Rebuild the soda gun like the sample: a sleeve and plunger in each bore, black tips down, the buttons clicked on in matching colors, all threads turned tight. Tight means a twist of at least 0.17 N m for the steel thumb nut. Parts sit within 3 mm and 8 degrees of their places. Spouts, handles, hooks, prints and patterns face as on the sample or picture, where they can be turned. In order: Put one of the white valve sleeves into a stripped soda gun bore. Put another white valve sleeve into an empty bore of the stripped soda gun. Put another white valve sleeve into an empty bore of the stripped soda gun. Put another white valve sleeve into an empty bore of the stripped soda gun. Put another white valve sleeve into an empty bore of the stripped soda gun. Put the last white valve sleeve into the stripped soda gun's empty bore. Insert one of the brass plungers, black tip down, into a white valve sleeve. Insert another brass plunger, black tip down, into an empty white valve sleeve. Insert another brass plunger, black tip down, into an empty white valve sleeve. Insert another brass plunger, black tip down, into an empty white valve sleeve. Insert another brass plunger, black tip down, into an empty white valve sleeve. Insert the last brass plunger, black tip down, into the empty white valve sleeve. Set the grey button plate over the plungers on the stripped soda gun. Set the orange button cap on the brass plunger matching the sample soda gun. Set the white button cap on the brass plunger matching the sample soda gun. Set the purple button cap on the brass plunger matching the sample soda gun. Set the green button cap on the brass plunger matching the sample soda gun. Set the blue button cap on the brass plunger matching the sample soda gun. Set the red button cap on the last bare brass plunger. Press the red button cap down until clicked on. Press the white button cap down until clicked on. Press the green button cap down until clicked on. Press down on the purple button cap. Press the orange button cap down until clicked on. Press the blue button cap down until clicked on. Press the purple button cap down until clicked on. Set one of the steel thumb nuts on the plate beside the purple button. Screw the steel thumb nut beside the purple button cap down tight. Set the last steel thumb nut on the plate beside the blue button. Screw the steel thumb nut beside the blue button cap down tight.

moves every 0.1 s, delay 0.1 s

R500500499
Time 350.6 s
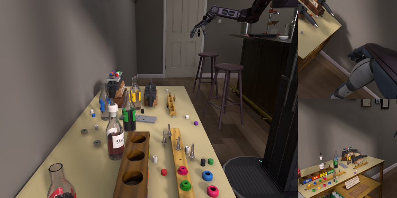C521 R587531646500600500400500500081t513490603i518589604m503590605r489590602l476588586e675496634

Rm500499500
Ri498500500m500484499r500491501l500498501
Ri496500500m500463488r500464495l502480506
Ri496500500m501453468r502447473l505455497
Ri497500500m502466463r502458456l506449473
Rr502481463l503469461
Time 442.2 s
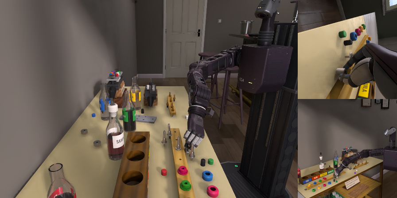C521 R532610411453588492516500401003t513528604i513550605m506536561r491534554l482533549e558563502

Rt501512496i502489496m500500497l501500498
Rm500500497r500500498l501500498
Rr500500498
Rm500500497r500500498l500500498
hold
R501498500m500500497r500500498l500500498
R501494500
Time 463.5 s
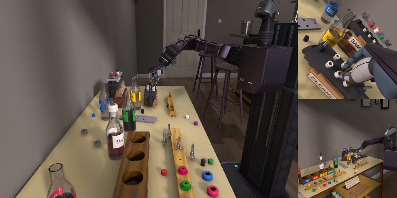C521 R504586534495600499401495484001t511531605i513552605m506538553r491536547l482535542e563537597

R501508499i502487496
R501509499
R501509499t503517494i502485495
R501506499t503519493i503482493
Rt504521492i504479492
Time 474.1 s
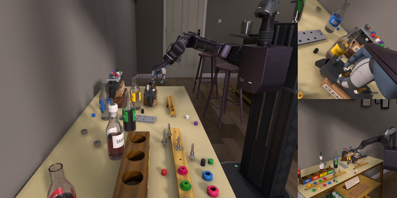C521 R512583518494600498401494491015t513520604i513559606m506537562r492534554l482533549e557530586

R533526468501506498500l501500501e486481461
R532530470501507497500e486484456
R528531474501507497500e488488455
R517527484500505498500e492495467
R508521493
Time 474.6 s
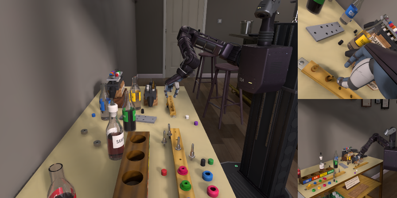C521 R526598504498600500400498502015t513520604i513559606m506537562r492534555l482533550e550523564

R504511498
R502503499
hold
hold
R500506499
R500513499501501500500
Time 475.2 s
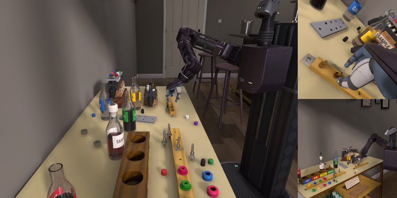C521 R527601504499600500400499503015t513520604i513559606m506537562r492534555l482533550e549525563

R501515499
R501513499500500500500
R501509500
R501506500t500505500i500494500
R501504499
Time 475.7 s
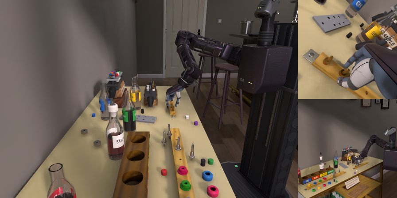C521 R527608504499600500400499503015t513520604i513558606m506537562r492534555l482533550e547529561

Rt500505500i500494500
Rt500504500i501493500
Rt500504500i500499499
Rt500504500i500499499
Rt500502499i501493498
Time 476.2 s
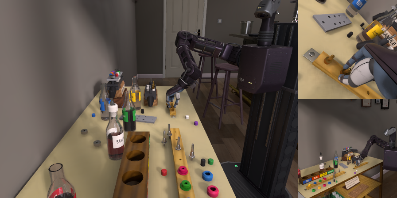C521 R527608504499600500400499503006t513526605i513553606m506537562r492534555l482533550e547529561

Rt501506498i502488497m500500499r500500499l500500499
Ri502487497m500500497r500500497l500500498
hold
Rm500500497l500500498
Rr500500498
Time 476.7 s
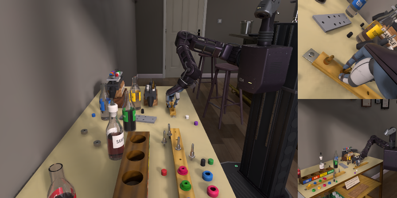C521 R527608504499600500400499503003t513528604i513551606m506537559r492534553l482533548e547529561

Rl500501498
hold
hold
R502491500
R502481500e505486505
R500475501500498500500t500509497m500500499r499501499e508481509
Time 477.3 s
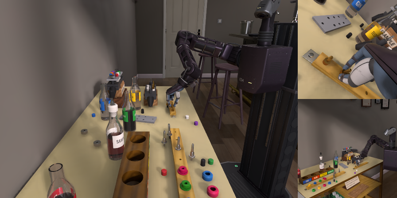C521 R527604504499600500400499503003t513527604i513549605m506537558r492534551l482534546e548527562

R496472505500494500500t500508498i501493498m500500498r499501498l500500499e511482516
R488468514500490500500t500507498i501495498
R481465523500487500500e519493545
R477465530500486500500i501494498e521504552
R474467532500485500500t501508498i501492498e520514549
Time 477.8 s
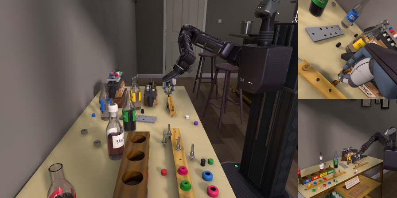C521 R519588513499600500401499485003t513527604i513549605m506537556r491535549l482534545e557522580

R473469532500485500500t501509497i501491497m500501498r500501499l500500499e520513541
R473470532501485501500t501510497i501490497l500501499
R473470532501485501500t501511496i502488496r500501498l500501499
R473471532501484500500t501513496i502487496m500500499
R472478534500484500500t502513496
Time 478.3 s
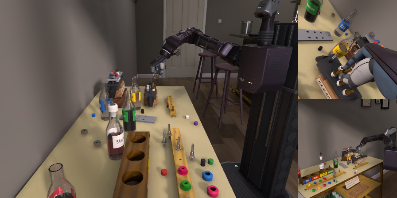C521 R505572530500600499409499458003t513528604i513549606m506538554r491536548l481535544e565526595

R472489534500485501500i503487495m500500499l500500499
R479514526501485501500
R488535515501486501500e497518504
R495537506501491501500e498514503
R500527501
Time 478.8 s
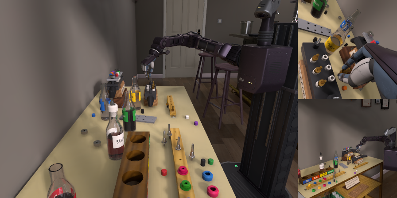C521 R495580542499600499422499438003t513528604i516549606m506538553r491536547l481535543e565534599

R502514499500499500500t502511497i500489496
Rt502507498i499493498l501500500
R501500499t502506498i499495498m500500501r500500501l501500501
hold
R501499499500500501500t501508498i501492497m499500502r500499501l501499501
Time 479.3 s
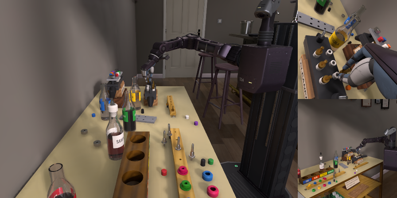C521 R495584542499600499422499437003t514528604i513550606m506538554r491536548l482535543e565535599

R502499499499500504500t501510497i502489496m499500500
R502500499498500508500t501511497i502488496r500500499
R502502499m500500499l500501499
R502504499r500501499
R501506499m500500499
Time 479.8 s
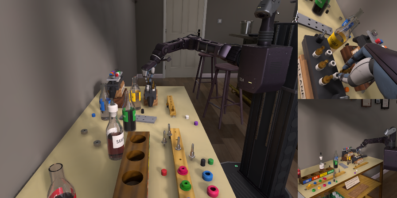C521 R495585542492600497422492437003t514528604i514549606m505538554r491536547l482535543e567537601

R500507499
R500508500
R501508500
R501509500
R501509499
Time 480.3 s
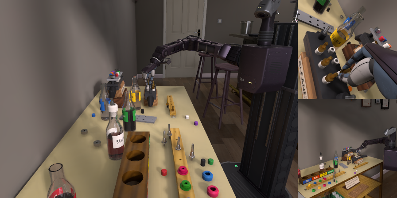C521 R495589542492600497422492437003t514528604i514549606m505538553r492536547l482535543e567538601

hold
Rt501513495i501486495
R500504500500500500500t502516494i502484493
Rt502518493i503481492
Rt502520492i504479491
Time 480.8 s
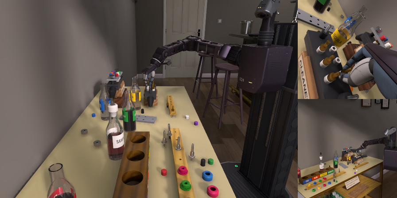C521 R495589542491600497423491437002t514529604i514549606m505538553r492536547l482535543e567539601

Rt502516494i502483493
R501501499t500505499i499493498
R501499499t500499500i499501500
Rt500496500i499503500
Rt500495500i499504500
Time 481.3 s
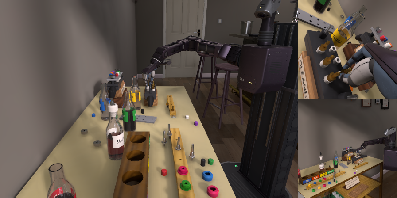C521 R495589542491600497423491437005t514527604i513551606m505538553r492536547l482535543e567539601

hold
Rt500499500i500504500m500500501r500500501l500500501
R501496499t500499500m500499504r500498503l500498502
R501485499t499499500m500499503r500499502l501498503
R501474499t499496501i499503500m500499506r500499505l501498503
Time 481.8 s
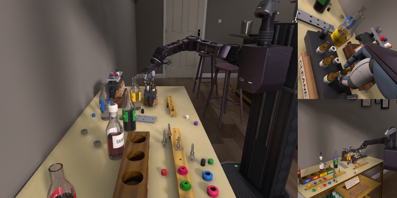C521 R495587542491600497423491437010t514524604i513556606m505537556r492535550l482534545e567538601

R503472497501497500500m500500504r500500503l500499504e502489499
R506476493501493500500m500501503r500500503
R514484485501488499500m500500502l500500502
R522490477501484498500m500500502r500500502
R526496473502482498500l501500501
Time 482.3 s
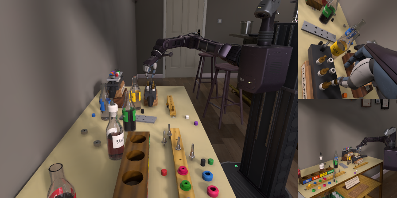C521 R500576536493600497433493426015t513520605i512559606m505536561r492535554l482533549e567534600

R527501472502482499500m500500502
R527504472501481499500r500499501l500500501
R526505472501481498500e494498493
R525510473501482498500e492499491
R524516475501482498500e491503491
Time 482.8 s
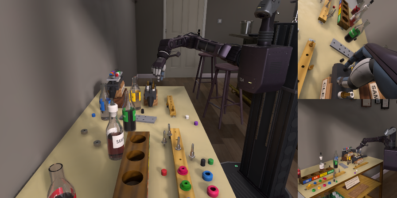C521 R514579522496600498462497407015t513520605i512559606m505536562r492534555l482532550e564534597

R520523479501482498500
R516528484501482498500
R510533489501482498500
R506536494501483499500
R503532497501489500500
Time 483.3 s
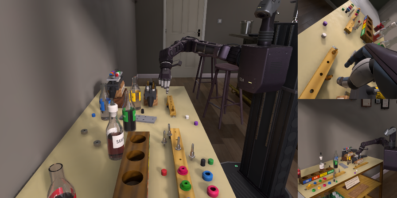C521 R521595515500600500495500400015t513520605i512559606m505536562r492534555l482532550e558541591

R502524499
R501513500
R501504499500500500500
R501500499
hold
R501500500e499497498
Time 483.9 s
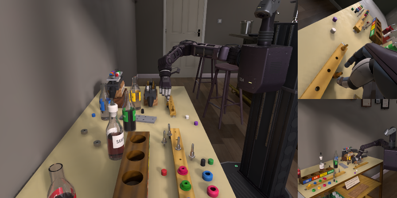C521 R522602514500600500498500400015t513520605i512559606m505536562r492534555l482532550e557544590

R501506499
R501512499
R500514499
R500513500
R501509500
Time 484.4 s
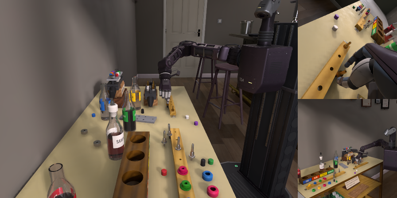C521 R521607514500600500498500400015t513520605i512559606m505536562r492534555l482532550e556546590

R501506499t500506500i501492500
R501504499
Rt500506499i501492499
Rt500506499i501492499
Rt500505500
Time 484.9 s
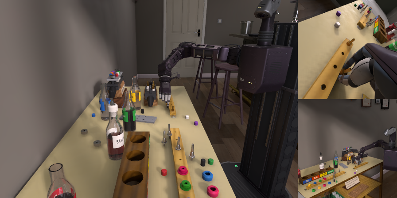C521 R522609514500600500498500400005t513526604i513551606m505536562r492534555l482532550e556547589

Rt500502499i500497499
Rt501507498i501493497m500500498r500500499l500501499
Rt501512495i502488495m500500497r500500497l501500498
Rt501513495i502488495l501500498
Rt501514496i502487496m500500497l501500498
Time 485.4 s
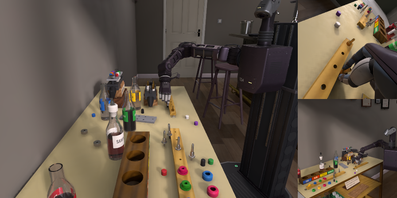C521 R521609514500600500498500400003t513527604i514549605m505536560r492534554l482533549e556547590

Ri502487495r500500498l501500498
Rt502513496m500500497r500500498
Rr500500498l500500498
hold
Rm500500497r500500498l500500498
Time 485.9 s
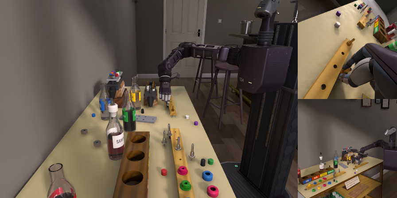C521 R521609514500600500498500400003t513527604i514548605m505536557r492534551l483533546e556547590

hold
hold
R501490499m500501498r500501498l500501499
R501480499
R501473500500502500500
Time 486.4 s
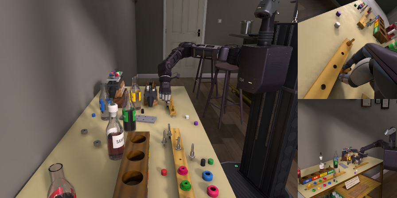C521 R521607514500600500498500400003t513527604i514548605m505537553r492534548l482533544e556545590

R500470501500505500500e504484503
R494463504500510500500
R488456509500515500500r499501499l500501499
R481456514500517500500
R475459519500518500500
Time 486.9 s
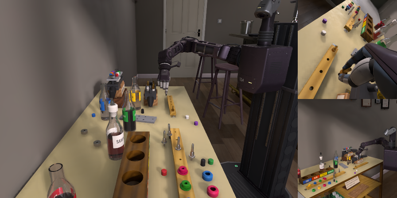C521 R518588517500600500481500402003t513527604i514548605m505538553r492535547l482534543e560536593

R471464521501518500500e506485502
R469467523501518500500e504485499
R467473524500517500500e501489497
R466483525500518501500
R474509519501518501500
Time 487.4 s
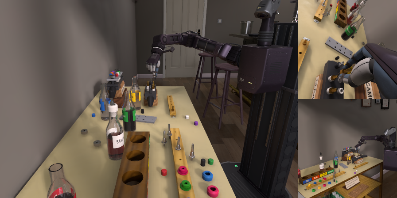C521 R501571530501600500450500413003t513527604i514548605m505538553r491535547l482535543e561530593

R484533512501516500500
R493537505500510500500
R499528501500505501500
R502514499
R502504499
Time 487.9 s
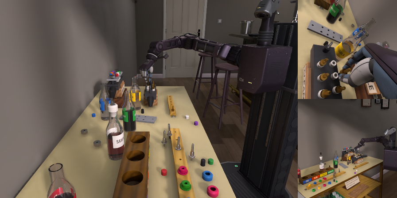C521 R495584535500600500434500425003t513527604i514548605m505538553r491535547l482535543e561535594

hold
hold
R500500499499500501500t503516495i502485494r500501500
R500500498498500502500t504523490i504478489
R500502498t503524490i504477489
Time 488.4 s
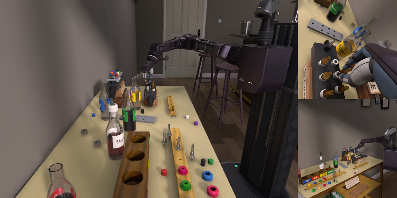C521 R494585534499600499434499425003t513527604i513548605m505538553r491536547l482535543e561536594

R501504499t503525490
R501506499
R501507500
R501508500i504476488
R501508499e500500500
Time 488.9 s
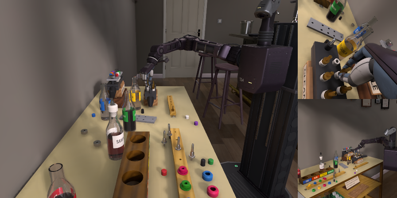C521 R494588534498600498434498425002t514529604i514549605m505538553r491536547l482535543e561537594

R501508499
R501508499
hold
R501505499
hold
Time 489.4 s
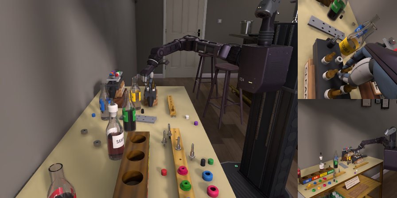C521 R494590534498600498434497425002t513528604i514549605m505538553r491536547l482535543e561537594

hold
hold
R501504500t502518493i503481492
R501502500t501506498i501493498
R500499500t500499500i500501500
Rt500497500i500503500
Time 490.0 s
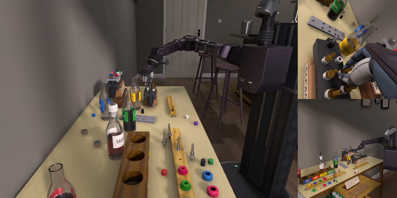C521 R494590534498600498434497425004t513527604i514550606m505538553r491536547l482535543e561537594

R501499499t500495500i500505500
Rt500494500i500506500m500499504r500500503l500500502
Rt499497500i499505500r500499503l500499502
R501497500i499502500m500499506r500498506l501498505
R501485500m500500505r500499503l500499502
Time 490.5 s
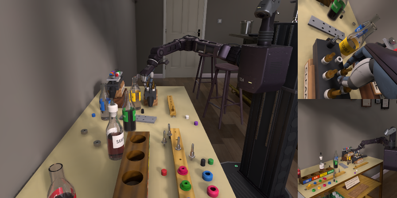C521 R494589534498600498434498425012t513522604i513557606m505536557r491535551l482534545e561537594

R501474499t500498500i500502499m500500504r500500503l500500501
R504471495500503500500m500501503r500500502l500500501
R508475490500507500500i500502500m500500502
R516481479500512500500r500500502e504481497
R525489468500516500500l500500501e502477492
